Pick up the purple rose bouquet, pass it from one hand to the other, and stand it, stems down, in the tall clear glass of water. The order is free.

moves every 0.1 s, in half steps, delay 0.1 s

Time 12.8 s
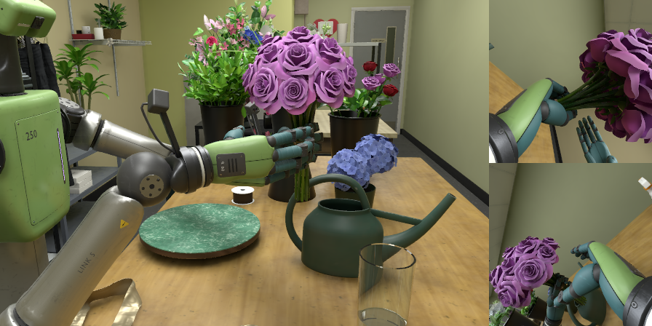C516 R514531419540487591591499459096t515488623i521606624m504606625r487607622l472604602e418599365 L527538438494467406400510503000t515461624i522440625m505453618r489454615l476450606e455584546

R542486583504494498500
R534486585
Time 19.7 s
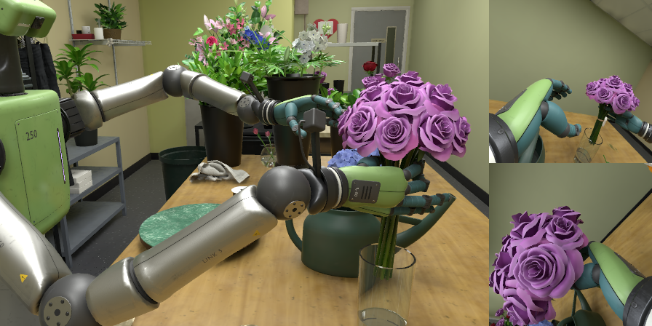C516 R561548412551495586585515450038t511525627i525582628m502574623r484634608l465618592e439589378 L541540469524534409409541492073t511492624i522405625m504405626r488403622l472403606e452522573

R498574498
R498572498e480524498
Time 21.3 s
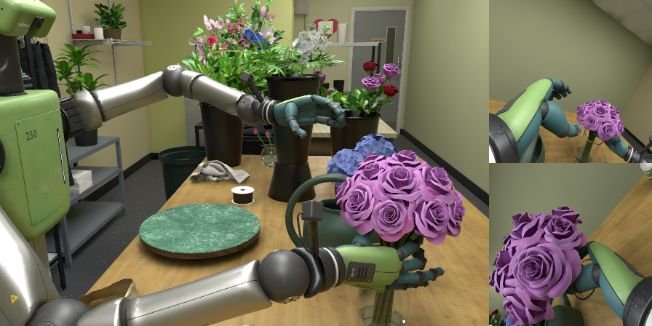C516 R561575411551495586585514450076t505503625i527598626m502591625r484634608l465618592e433597380 L541540469524534409409541492073t511492624i522405625m504405626r488403622l472403606e452521573

Rt500487497i496512496m502518498
Rt501496499i498509496m501516497
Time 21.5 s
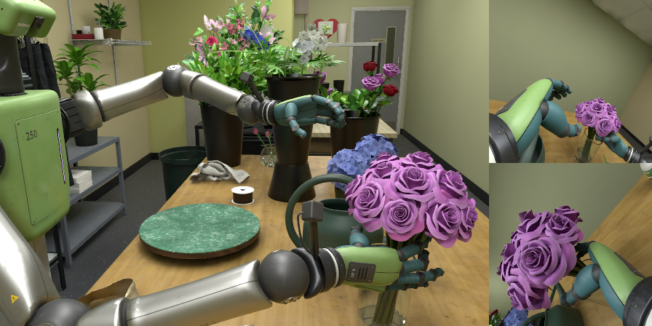C516 R561575411551495586585515450096t504490622i525608623m503603625r484634608l465618592e433597380 L541540469524534409409541492073t511492624i522405625m504405626r488403622l472403606e452522573

Rt501498500i499507497m501511498
Rt500497499i500504498m500507500
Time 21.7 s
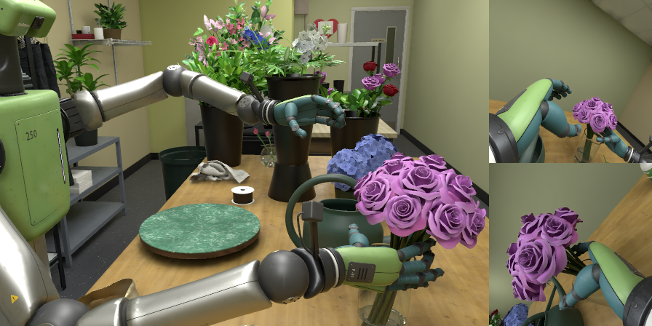C516 R561575411551495586585515450096t504487621i523613621m504612623r484634608l465618592e433597380 L541540469524534409409541492073t511492624i522405625m504405626r488403622l472403606e452522573

Rt500495499m500504501
Ri499500500m500502501
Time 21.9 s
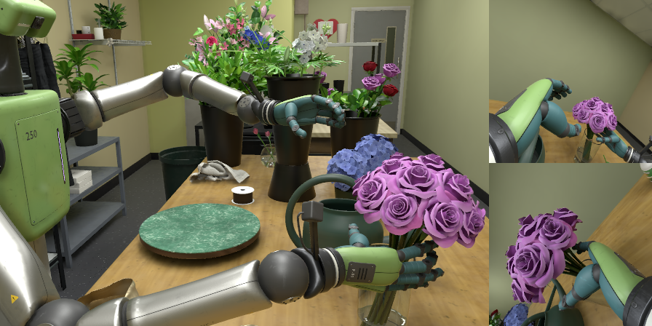C516 R561575411551495586585515450096t505485621i523616620m504617623r484634608l465618592e433597380 L541540469524534409409541492073t511492624i522405625m504405626r488403622l472403606e452522573

Rt500497499
R498500498
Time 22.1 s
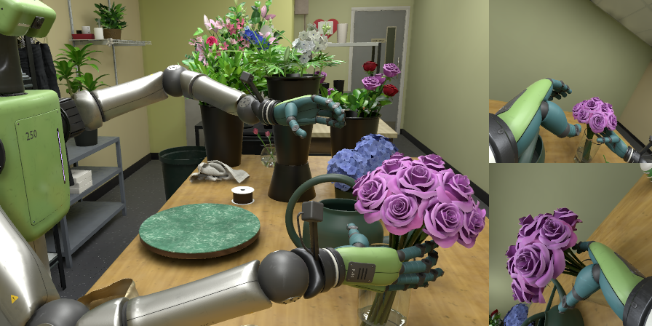C516 R561575411551495586585515450096t505483620i523616620m504618623r484634608l465618592e433597380 L541540469524534409409541492073t511492624i522405625m504405626r488403622l472403606e452522573

R494502490
R486504478
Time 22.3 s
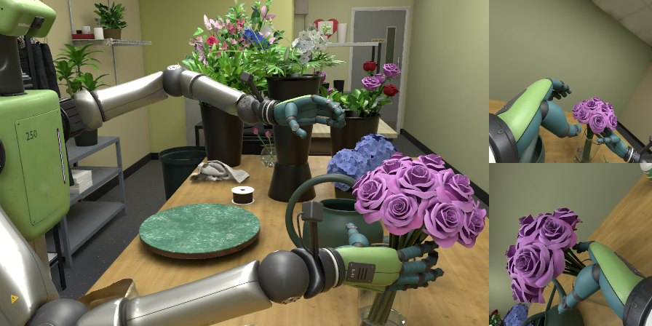C516 R560575411551495586585515450096t505482620i523616620m504618623r484634608l465618592e432597379 L541540469524534409409541492073t511492624i522405625m504405626r488403622l472403606e452522573

R479506464
R471506451
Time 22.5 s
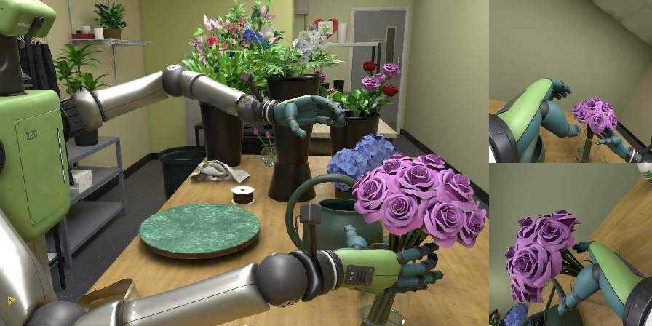C516 R559576408551495586585515450096t505482619i522616620m504618623r484634608l465618592e430598377 L541540469524534409409541492073t511492624i522405625m504405626r488403622l472403606e452522573

R465508441
R459508433
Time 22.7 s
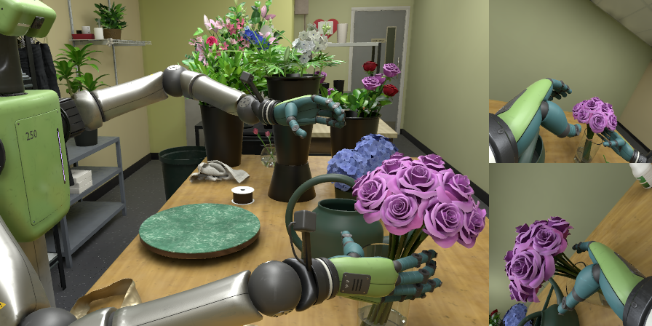C516 R555576402551495586585515450096t505482619i522616620m504618623r484634608l465618592e427599374 L541540469524534409409541492073t511492624i522405625m504405626r488403622l472403606e452522573

R457508429
R457508429
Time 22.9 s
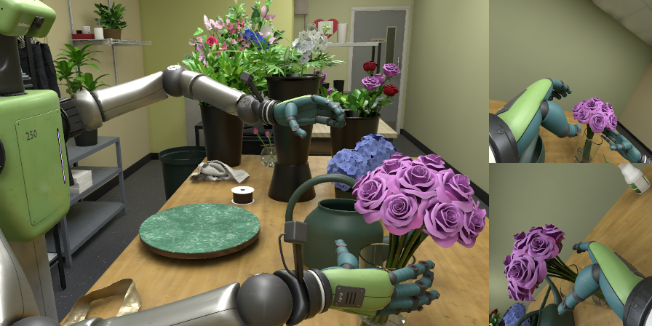C516 R551577395551495586585515450096t505481619i522616620m504618623r484634608l465618592e422600370 L541540469524534409409541492073t511492624i522405625m504405626r488403622l472403606e452522573

R463506439
R471504451
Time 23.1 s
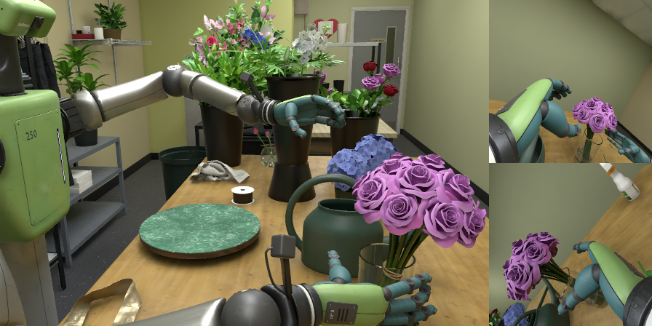C516 R546578387551495586585515450096t505481619i522616620m504618623r484634608l465618592e418601367 L541540469524534409409541492073t511492624i522405625m504405626r488403622l472403606e452522573

R479502464
R485502474
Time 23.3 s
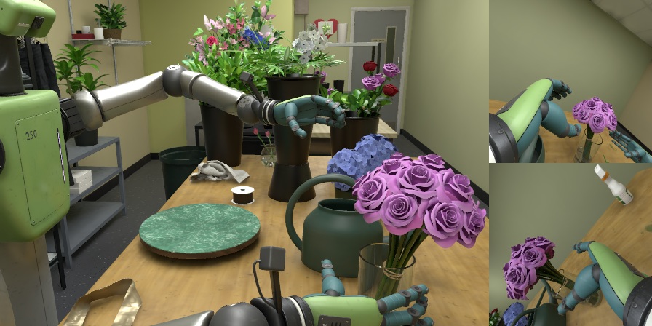C516 R544579382551495586585515450096t505481619i522616620m504618623r484634608l465618592e416601365 L541540469524534409409541492073t511492624i522405625m504405626r488403622l472403606e452522573

R492500488
hold
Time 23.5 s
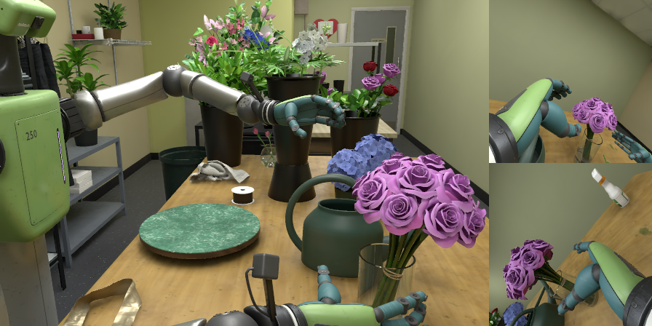C516 R542579380551495586585514450096t505481619i522616620m504618623r484634608l465618592e415601365 L541540469524534409409541492073t511492624i522405625m504405626r488403622l472403606e452522573

hold
hold
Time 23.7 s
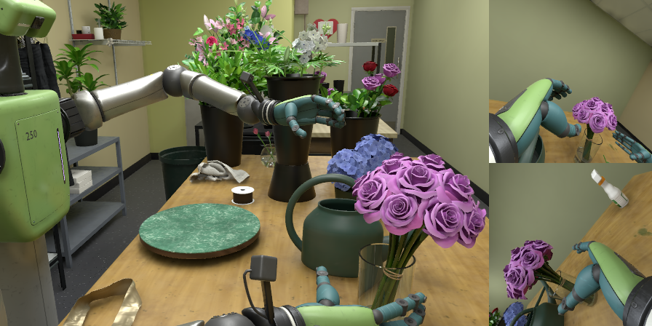C516 R542579380551495586585514450096t505481619i522616620m504618623r484634608l465618592e415601365 L541540469524534409409541492073t511492624i522405625m504405626r488403622l472403606e452522573

hold
hold
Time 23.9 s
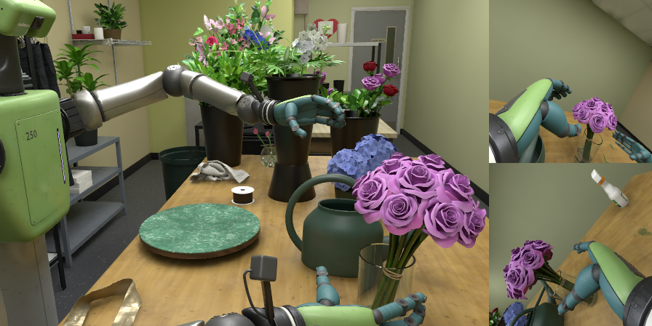C516 R542579380551495586585514450096t505481619i522616620m504618623r484634608l465618592e415601365 L541540469524534409409541492073t511492624i522405625m504405626r488403622l472403606e452522573

hold
hold
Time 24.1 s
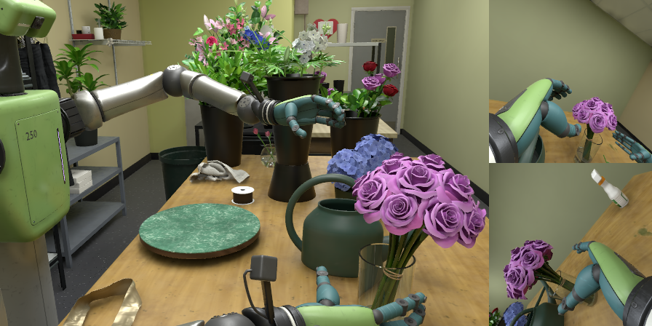C516 R542579380551495586585515450096t505481619i522616620m504618623r484634608l465618592e415601365 L541540469524534409409541492073t511492624i522405625m504405626r488403622l472403606e452521573

hold
hold
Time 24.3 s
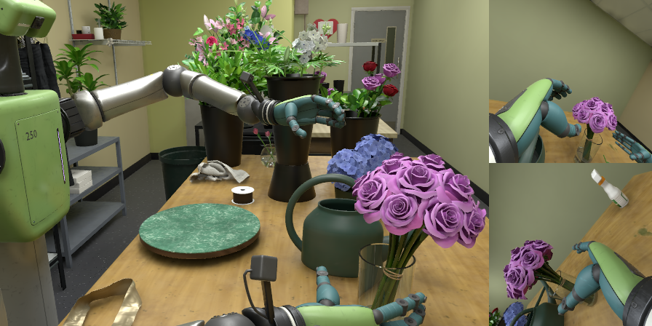C516 R542579380551495586585515450096t505481619i522616620m504618623r484634608l465618592e415601365 L541540469524534409409541492073t511492624i522405625m504405626r488403622l472403606e452521573

done
